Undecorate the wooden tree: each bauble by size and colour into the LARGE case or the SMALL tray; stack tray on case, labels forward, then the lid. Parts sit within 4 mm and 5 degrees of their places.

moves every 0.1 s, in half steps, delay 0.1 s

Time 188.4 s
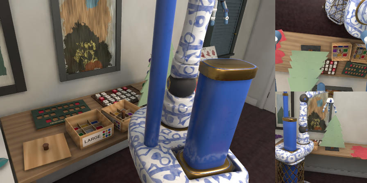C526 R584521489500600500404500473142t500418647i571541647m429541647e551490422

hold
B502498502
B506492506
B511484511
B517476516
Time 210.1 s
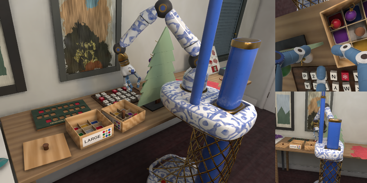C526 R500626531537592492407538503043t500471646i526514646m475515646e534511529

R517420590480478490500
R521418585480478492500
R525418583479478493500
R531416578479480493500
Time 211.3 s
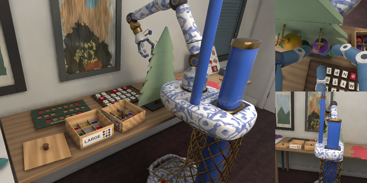C526 R521584566547583471415535462043t500471646i526514646m475515646e555502543

hold
R511514495t500498500i502501500m498501500
R517528489
R520532486
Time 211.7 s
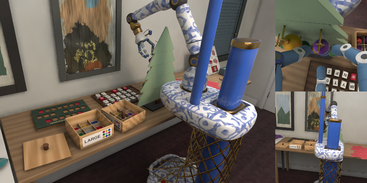C526 R522585566548583471415536462044t500470646i526514646m474515646e555502543

R516528488
R510518493
hold
hold
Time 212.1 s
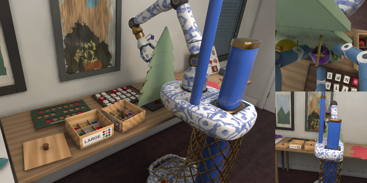C526 R525591563548583471415536462047t500469646i527515646m473516646e556501542

hold
R502502499t500504500i496498500m503498500
R504504498
Ri496498500
Rt500503500i496498500m503498500
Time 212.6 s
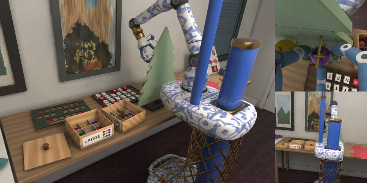C526 R526592563548583471415536462042t500472646i525514646m474515646e556501542

Rt500503500i496498500m503498500
Rt500503500i496498500
Rt500501501i499499500m503498501
Rt500498501i501500500m503498501
